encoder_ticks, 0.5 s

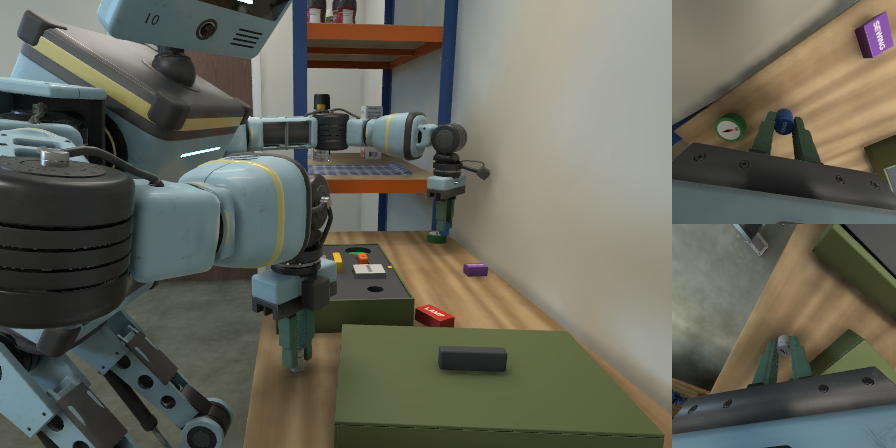R joints 115 57 -94 132 82 -86 -71, 383 -222 25, 0 0 -100, 54 84 1, 17. L joints 123 43 -94 67 92 -88 -10, 633 361 73, 1 0 -100, -55 -84 -1, 24. Torso joints 352. Base. Camera 499 -786 341, -11 97 -23, 99 12 1
3356,2691,982,3555,2975,1074,1239,17,3444,2535,983,2805,3091,1047,1940,24,352,0,0,2048

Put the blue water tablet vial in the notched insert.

3354,2691,981,3554,2974,1075,1239,15,3467,2501,1007,2994,3105,1010,2162,22,352,0,0,2048
